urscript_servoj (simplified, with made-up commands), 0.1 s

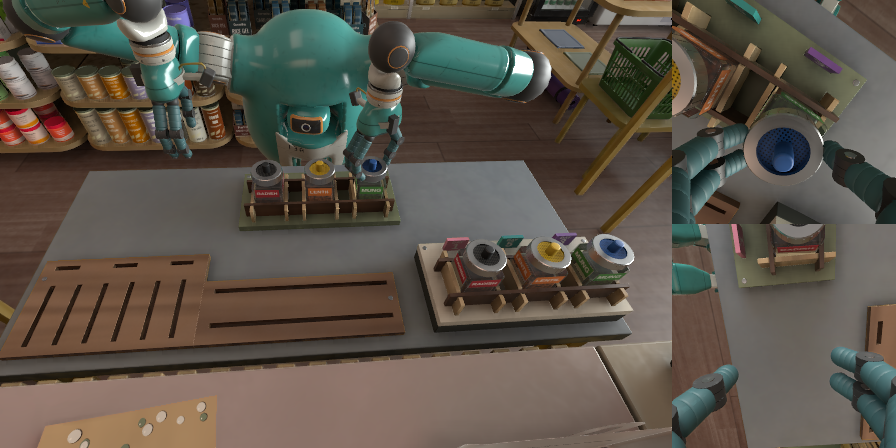R joints 146 89 -87 115 127 -103 63, 370 -247 183, -1 1 -100, 100 -5 -1, 74, tips 0 -46 145, 12 45 147, -12 45 147. L joints 118 62 -59 114 -67 103 -159, 403 111 118, 2 -1 -100, -47 88 -2, 56, tips 0 37 145, 12 -36 146, -12 -36 146. Torso joints 418. Base. Camera 941 -35 595, -63 9 -77, 10 99 4
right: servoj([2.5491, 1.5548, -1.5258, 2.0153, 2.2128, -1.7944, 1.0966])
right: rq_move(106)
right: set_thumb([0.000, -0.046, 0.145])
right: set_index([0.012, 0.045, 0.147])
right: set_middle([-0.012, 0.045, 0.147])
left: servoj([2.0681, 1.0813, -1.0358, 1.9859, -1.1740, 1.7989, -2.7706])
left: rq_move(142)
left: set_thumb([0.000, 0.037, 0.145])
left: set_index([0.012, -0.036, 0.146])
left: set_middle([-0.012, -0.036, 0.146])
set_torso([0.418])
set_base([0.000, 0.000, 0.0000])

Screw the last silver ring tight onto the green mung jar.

right: rq_move(105)
right: set_index([0.012, 0.046, 0.147])
left: servoj([2.0675, 1.0818, -1.0374, 1.9875, -1.1752, 1.7973, -2.7645])
left: rq_move(133)
left: set_thumb([0.000, 0.040, 0.145])
left: set_index([0.012, -0.039, 0.146])
left: set_middle([-0.012, -0.039, 0.146])
